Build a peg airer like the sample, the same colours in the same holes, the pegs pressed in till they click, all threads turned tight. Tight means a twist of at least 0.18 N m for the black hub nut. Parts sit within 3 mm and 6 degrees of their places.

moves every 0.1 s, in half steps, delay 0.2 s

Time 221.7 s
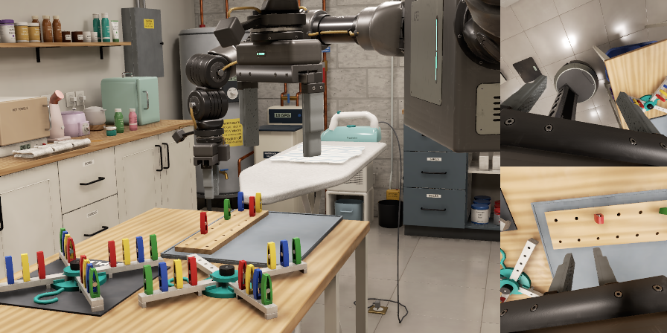C510 R475588644500600500526500597031e525492666 L511532456500600500441500581110e539447403

R491532517
R498512504
hold
hold
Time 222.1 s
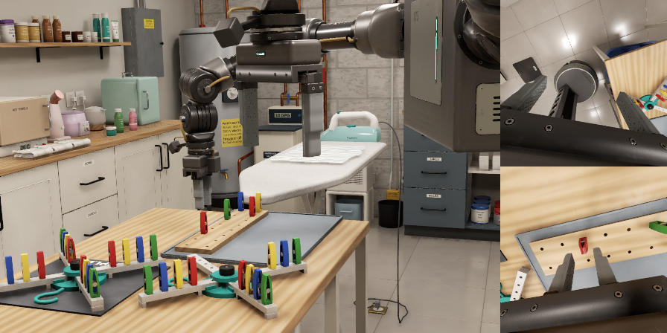C510 R470596653500600500537500593031e523498664 L511532456500600500441500581110e539447403

hold
R500512500
R500522500
R500530500e495510492
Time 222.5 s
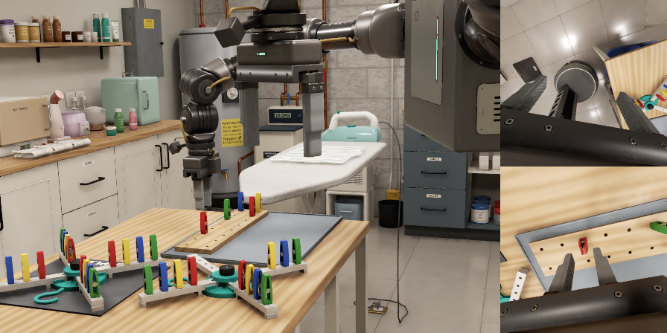C510 R470596653500600500536500593031e523498664 L511532456500600500441500581110e539447403

R498530500
R500530498
R500528500
R500526500
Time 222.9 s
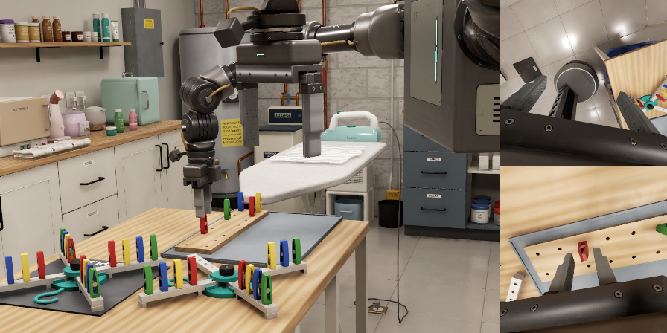C510 R470603653500600500536499593031e521501662 L511532456500600500441500581110e539447403

R500520500
hold
R500502498
R500500498498500502469
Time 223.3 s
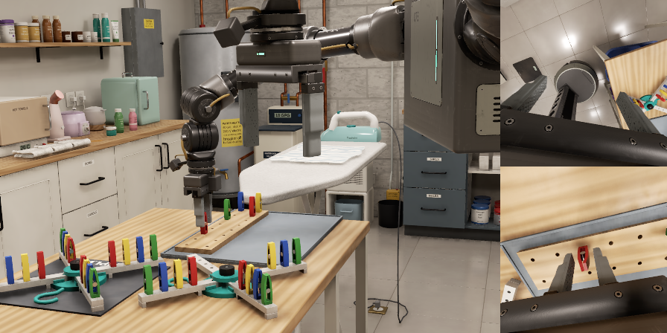C510 R470608653500600500536499593031e521504661 L511532456500600500441500581110e539447403

R500500500
R500500502500500500500
hold
hold
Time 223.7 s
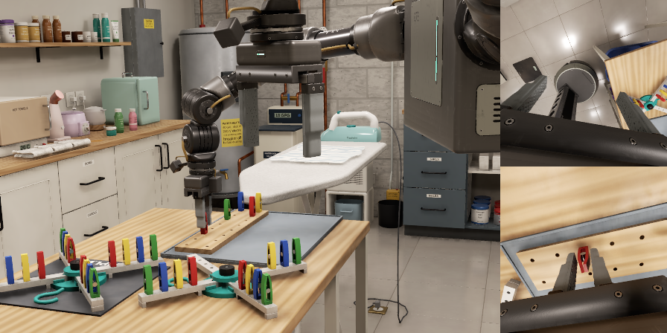C510 R470608653500600500536501593015e521504661 L511532456500600500441500581110e539447403

hold
R500476500
R502454494500498500500
R514450467500492500500
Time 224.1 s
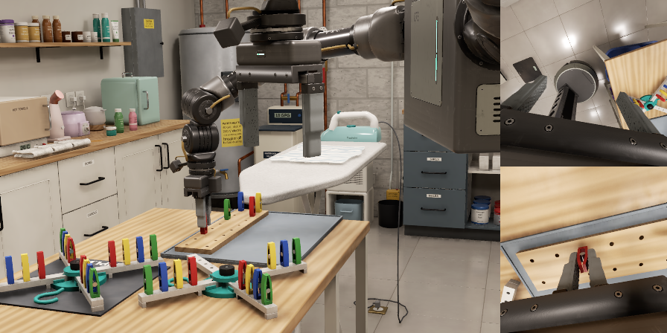C510 R470608653500600500536500593015e521503662 L511532456500600500441500581110e539447403

R529462438500482500500
R538476417500474498500
R541486407500470498500
R543492403500468500500
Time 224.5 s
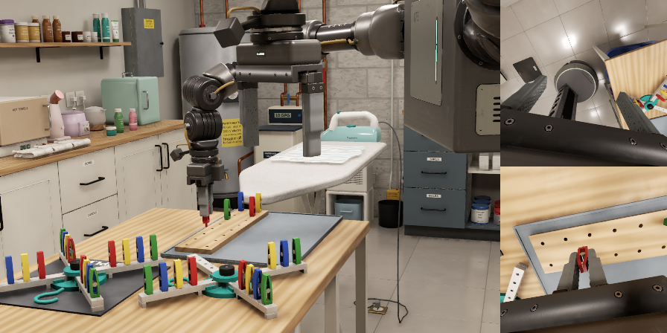C510 R474598644499600500528500596015e523497664 L511532456500600500441500581110e539447403

R543496401498468500500e481492481
R545498403498466498500
R543500405500468498500
R543500401500468500500
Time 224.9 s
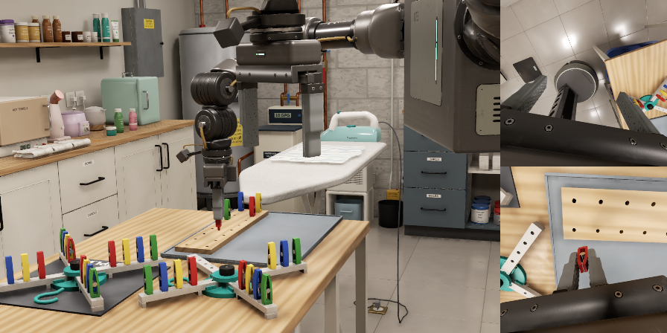C510 R483597623499600500504500600015e519496660 L511532456500600500441500581110e538447403

R543500401500468500500
R543500403500468500500
R543502405498468498500e459500435
R543502405498468498500e459502429
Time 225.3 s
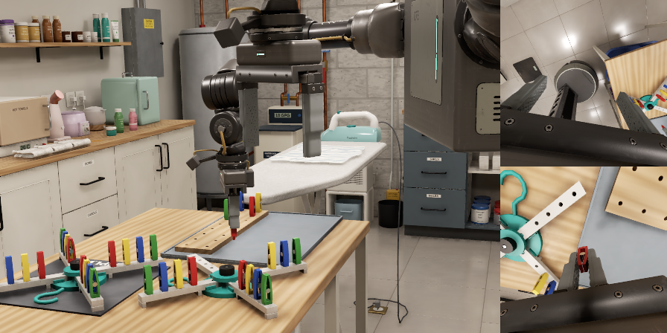C510 R493597602499600500480499598015e512497650 L511532456500600500441500581110e538447403

R539504409500468500500
R533514426500476500500
R522522451500486500500
R510516479498494500500
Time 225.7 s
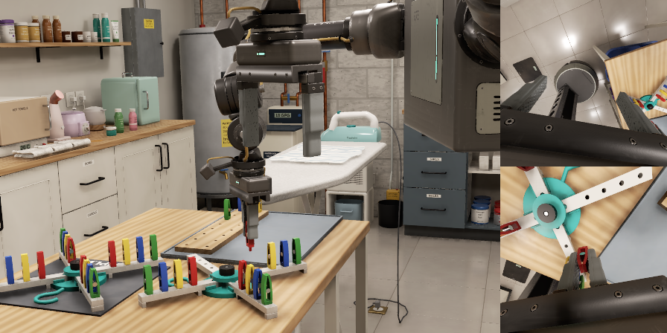C510 R500597585500600500460500592015e505498638 L511532456500600500441500581110e538447403

hold
R500500502
R500500502500500500500
R500502500
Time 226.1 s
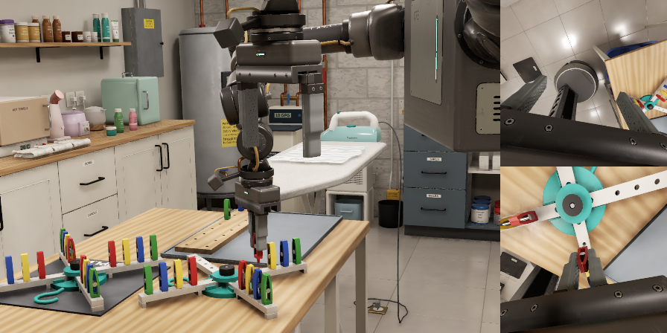C510 R503600578500600499454501589015e503502632 L511532456500600500441500581110e538447403

R500506500
R502514502
R502520504
R500522502
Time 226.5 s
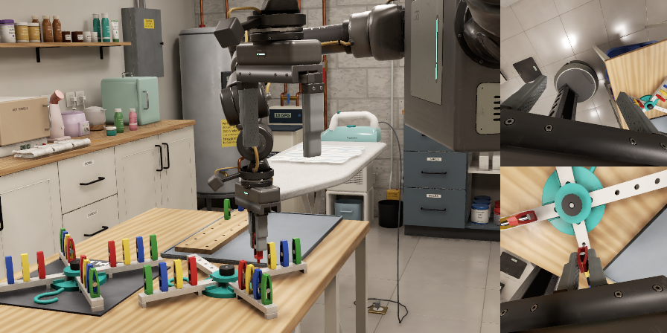C510 R504601578500600500454500589015e503503632 L511532456500600500441500581110e538447403

R500522500
R500522500
R500522500
R500526502502500500500
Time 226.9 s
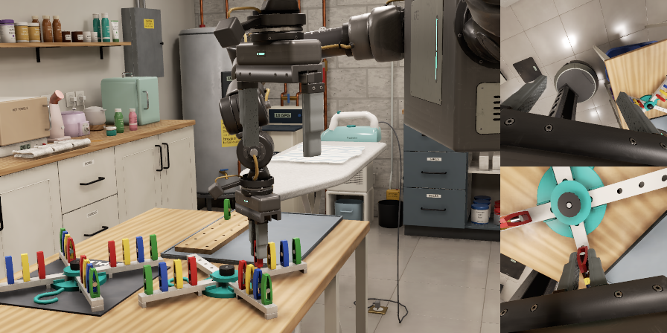C510 R504606579500600499454501589015e503506632 L511532456500600500441500581110e538447403

R500524502
hold
hold
hold
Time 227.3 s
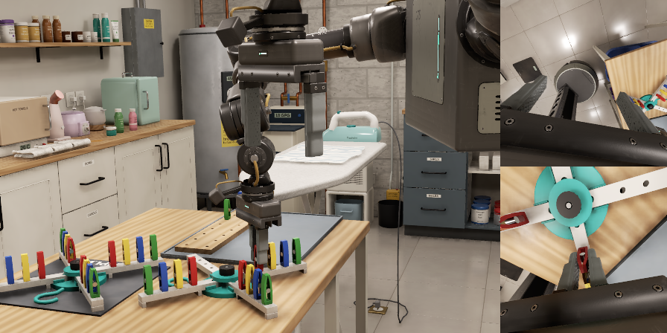C510 R504608579499600500454500589015e503507631 L511532456500600500441500581110e538447403

R500508502
R500502502500500498513
R500500502
hold
hold
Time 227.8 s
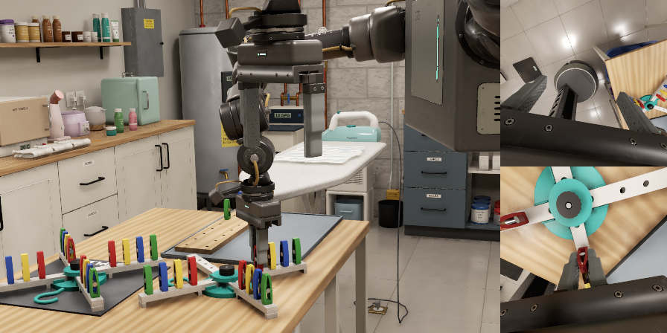C510 R504608579500600500454500589015e503507631 L511532456500600500441500581110e538447403

R502494500
R502472500
R500446502
R499420508500504500500e501436518
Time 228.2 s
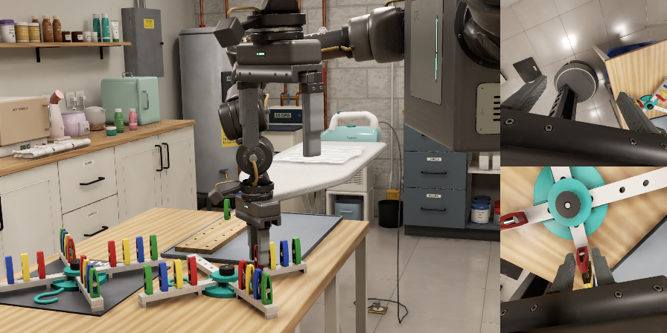C510 R504607579500600500454500589028e503506631 L511532456500600500441500581110e539447403

R500408522500508500503e508424529 Le500502500
R500420552500514500500e524430554
R498444584500520500500
R498474604500524500500
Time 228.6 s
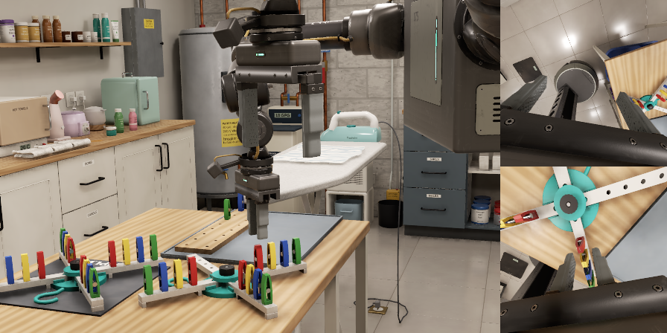C510 R503590582500600500458500591031e506491638 L511532456500600500441500581110e539447403

R498492612500524500500
R498500616500524498500
R496502614500524498500
R498500612500524500500
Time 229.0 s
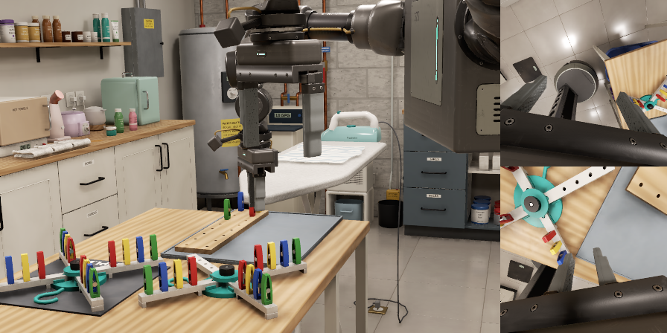C510 R503585604500600500474500596031e519489659 L511532456500600500441500581110e539447403

R498500612502524500500e575496570
R498500612502522500500e570496555
R496502614500522500500e571502549
R496502614500524500500e571504547
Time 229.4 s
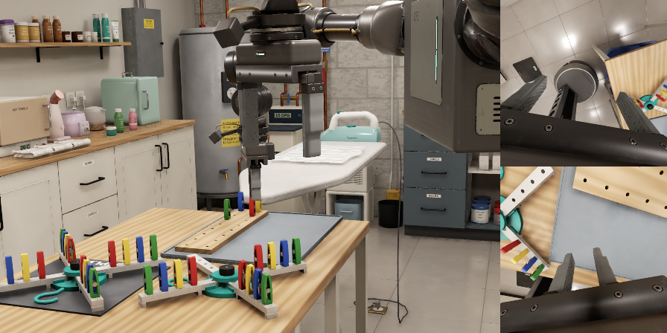C510 R502585628500600500491500600031e535489674 L511532456500600500441500581110e539447403

R496500612502524502500e563504539
R498504610502524500500e550504528
R498508612500524500500
R496510612500522500500
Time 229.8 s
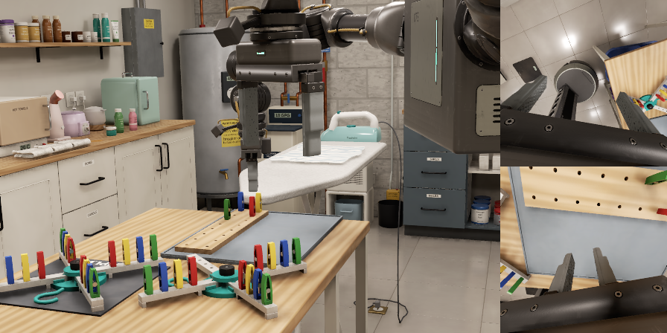C510 R501585653500600500509500600031e549490683 L511532456500600500441500581110e539447403

R498514612502522500500
R496520610502524500500
R496528604502522500500
R498540582502516500500
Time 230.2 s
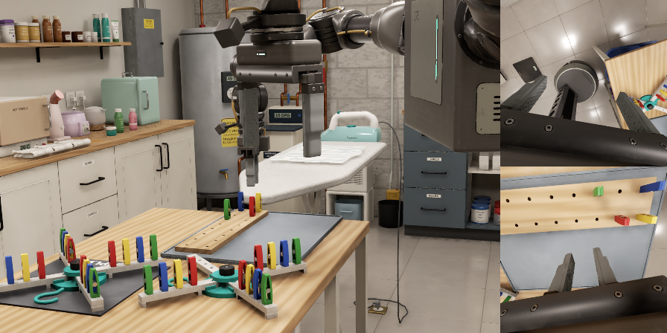C510 R501588677500600500526500597031e555492686 L511532456500600500441500581110e538447403

R498544556502510500500
R498530526
R498510506502502502500
hold
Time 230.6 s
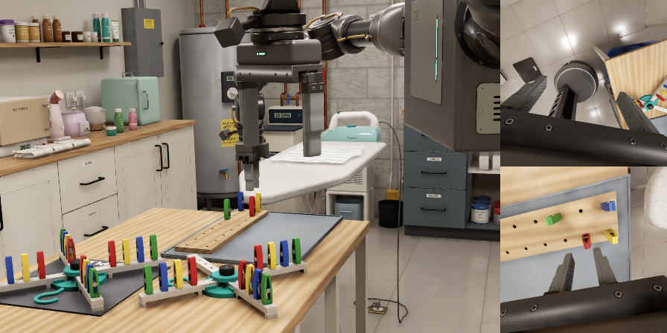C510 R500596693501600500536500593031e553496685 L511532456500600500441500581110e539447403

hold
R500500500500500500500
hold
R500506500
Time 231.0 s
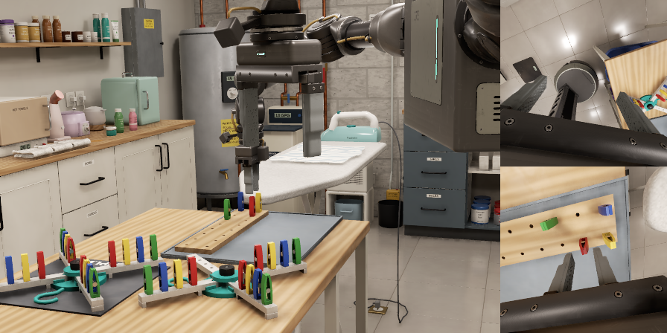C510 R500596693500600500536500593031e553496685 L511532456500600500441500581110e538447403

R500516500
R500526500
R500530500
R500530500e486508495
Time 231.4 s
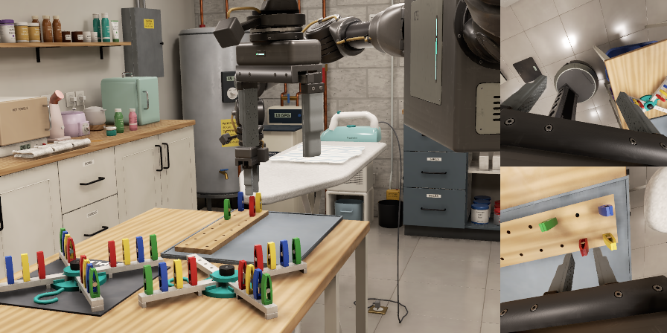C510 R500599693500600500536500593031e552498684 L511532456500600500441500581110e538447403

R500532500
R500528500
R500522500
R500514500
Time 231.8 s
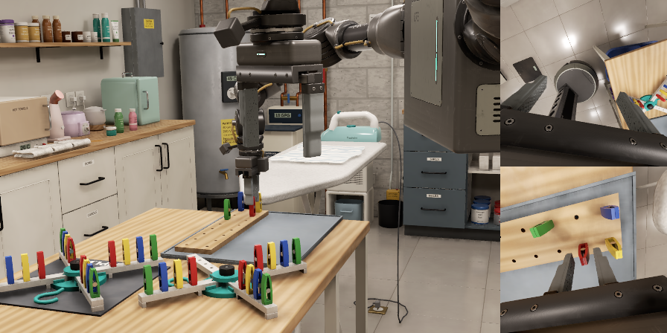C510 R500605693500600500536500593031e549500683 L511532456500600500441500581110e539448403

hold
R500502500
R500500500500500500469
hold
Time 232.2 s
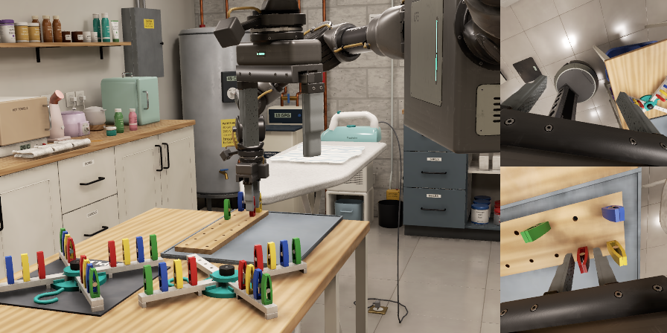C510 R500608693500600500536500593031e549501683 L511532456500600500441500581110e539448403

hold
hold
hold
hold
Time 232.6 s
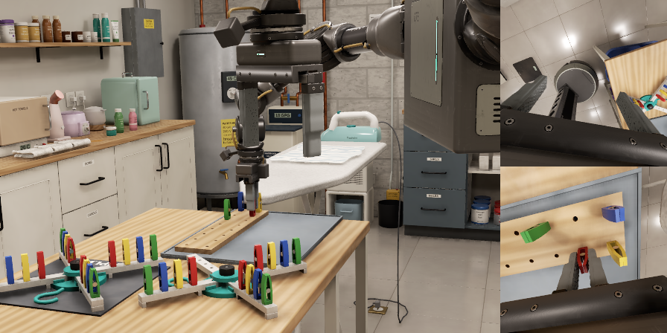C510 R500608693500600500536500593015e549501683 L511532456500600500441500581110e539448403

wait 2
R500476498
R499454492500502500500
R493452461500506500500
R487464429500512500500
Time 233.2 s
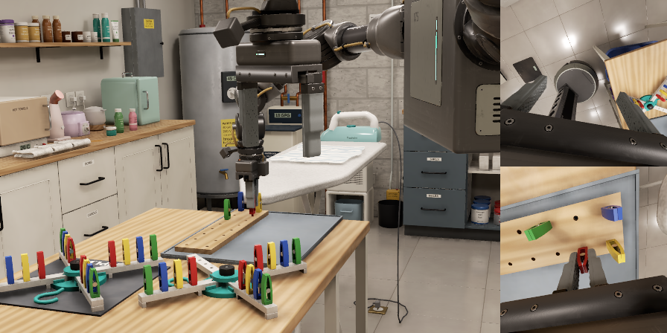C510 R500603692500600500537500593015e551499684 L511532456500600500441500581110e539448403

R479476404500516500500
R478488394498518498500
R478494390498520498500e459496479
R478496390500522500500e456496475
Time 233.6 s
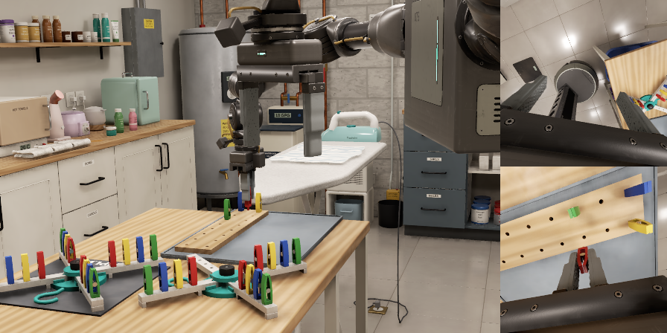C510 R496598674500600500547500589015e548497683 L511532456500600500441500581110e539448403

R480496392500520500500e452498470
R480498392498520500500
R478498392498520500500
R478500392500520500500
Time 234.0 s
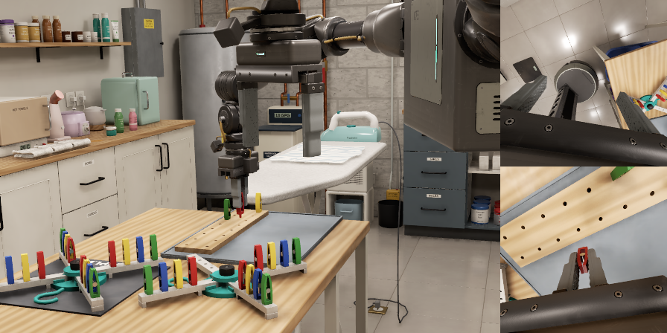C510 R492597651500600500560500580015e538497676 L511532456500600500441500581110e538447403

R478500392500522500500
R478500390498522500500e434506441
R480500392498520500500
R478498390500520500500
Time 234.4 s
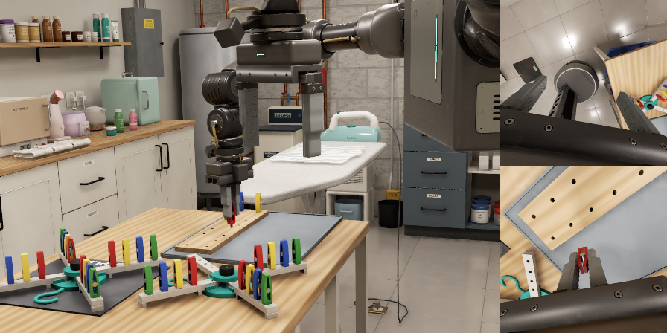C510 R487597628500600500571500570015e525499666 L511532456500600500441500581110e538447403

R478498392500520500500
R478502392500520500500
R478502392500520500500
R479504398500520500500
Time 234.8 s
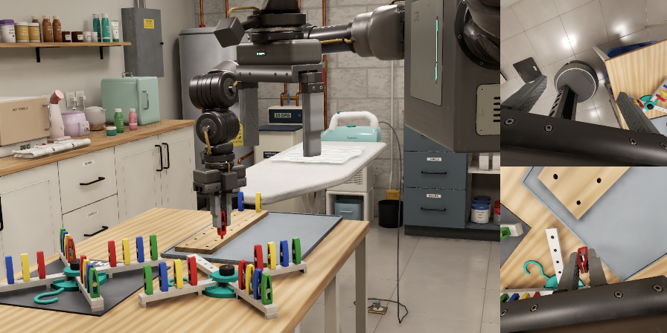C510 R482597604500600500581500559015e512501650 L511532456500600500441500581110e539447403

R486514419500516500500e465512429
R492522447500510500500
R496516476
R498506494
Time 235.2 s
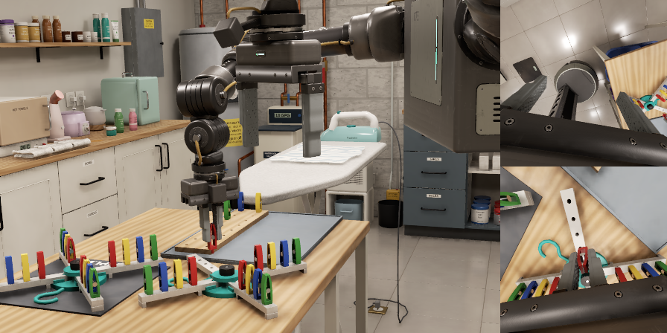C510 R479600587500600501587499549015e504504635 L511532456500600500441500581110e538447403

hold
hold
R500512500
R500526498500502500500
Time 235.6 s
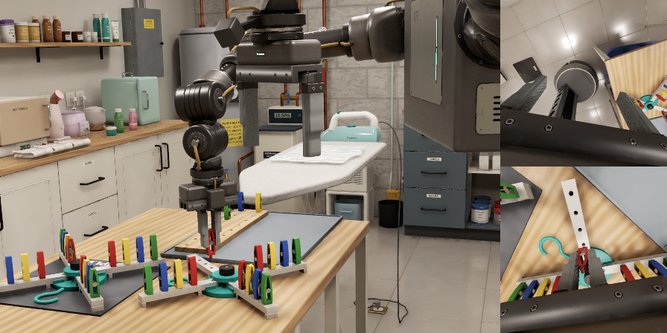C510 R479601586500600500587500549015e504505634 L511532456500600500441500581110e538447403

R500532498
R498530500
R500528502
R502528502
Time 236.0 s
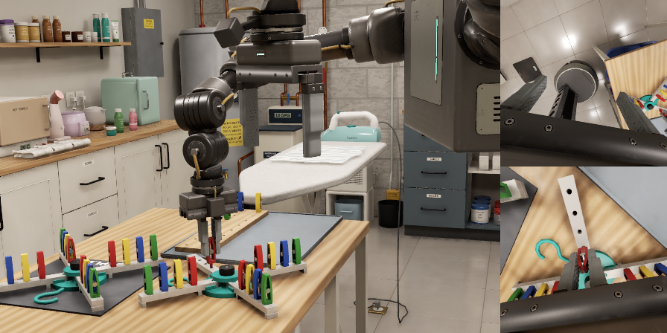C510 R479606586500600500588500548015e504509633 L511532456500600500441500581110e539447403

R500528502
hold
hold
hold
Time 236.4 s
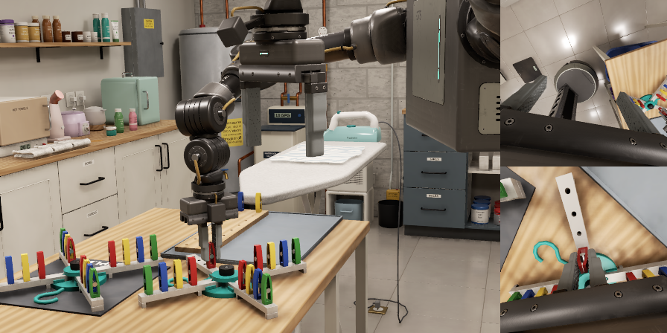C510 R479608586500600500588500548015e504510632 L511532456500600500441500581110e538447403

R500510502
R500502502500500500513
R500500502
hold
hold
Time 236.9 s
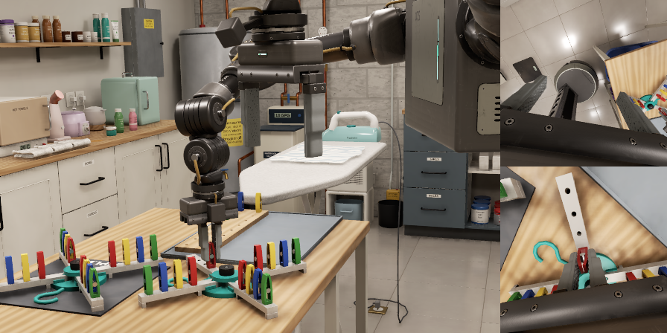C510 R479608586500600500588500548016e504510633 L511532456500600500441500581110e539447403

R502494498
R502472498
R500446502
R503424514500496500500
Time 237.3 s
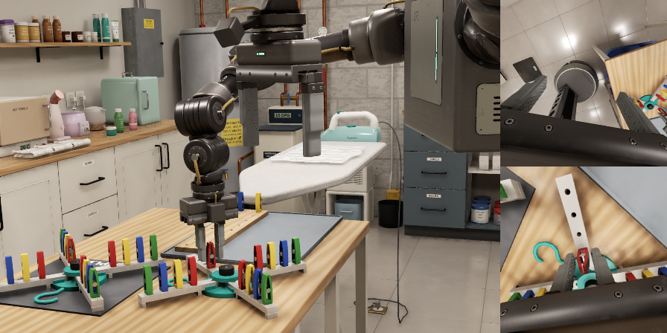C510 R479607586500600500588500548028e504509633 L511532456500600500441500581110e539447403

R508420531500494498503
R514436557500490498500e522450554
R520462584500484500500e537452571
R523484600500482500500e544460579
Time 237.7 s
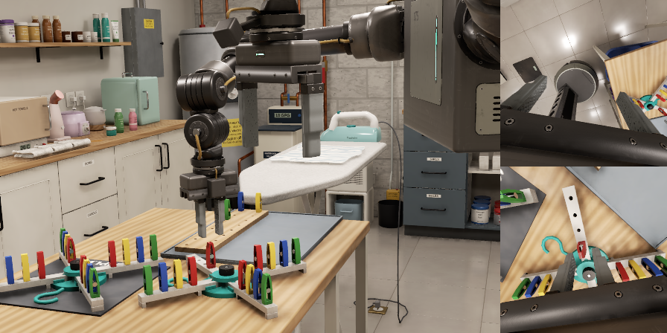C510 R480592590500600500586500551028e507498641 L511532456500600500441500581110e539447403

R522494604498482500500e552474578
R522500604500482498500e555488576
R522502604500484500500e559494570
R523502602500484500500e559492565
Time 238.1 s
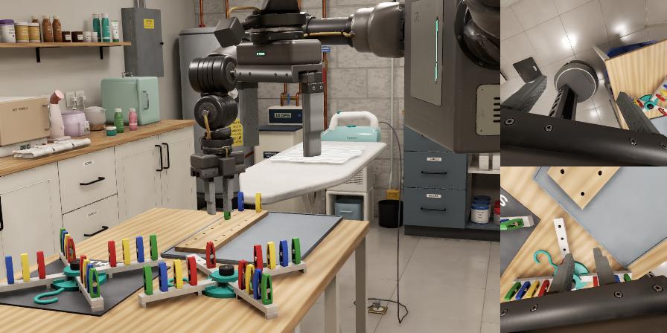C510 R484588608500600500580501560031e514493654 L511532456500600500441500581110e539447403

R523498602500482500500e562494561
R524500604500482500500e568506561
R522502604502484500500
R522500604502482500500
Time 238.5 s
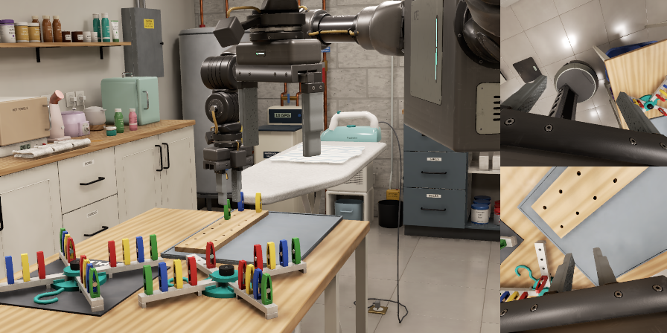C510 R489588633500600499570501571031e531492671 L511532456500600500441500581110e538447403

R522500604500482500500
R522502604500482500500
R523502602502482500500
R523502602502482500500
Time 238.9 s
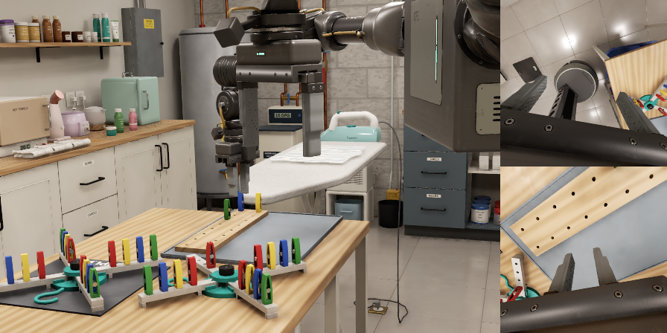C510 R494588656500600499561501580031e544492681 L511532456500600500441500581110e539447403

R523504602500484500500e541496519
R522506604500482500500
R523508602502482500500
R523514602502482500500
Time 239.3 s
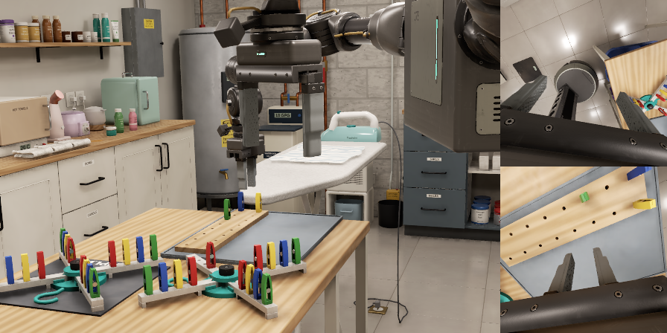C510 R499589678500600499550501587031e553492685 L511532456500600500441500581110e539448403

R521520598500484500500
R516526577500488500500
R512530555502492500500
R506522529
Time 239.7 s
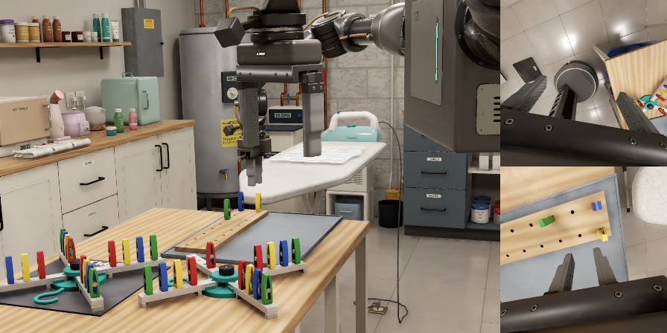C510 R503593699500600499539501592031e555495686 L511532456500600500441500581110e539447403

hold
hold
R500498500
hold
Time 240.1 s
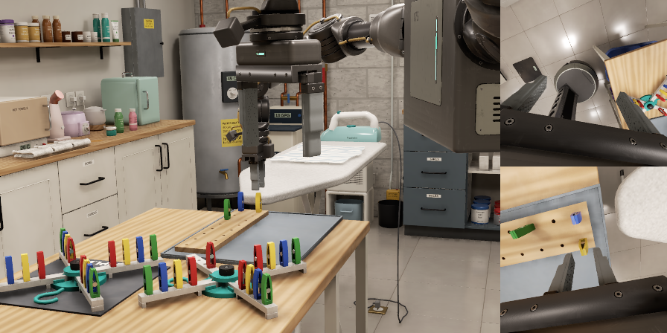C510 R504596704500600500537500593031e555496686 L511532456500600500441500581110e539447403

R500502500
R500512498
R500522498
R500528500
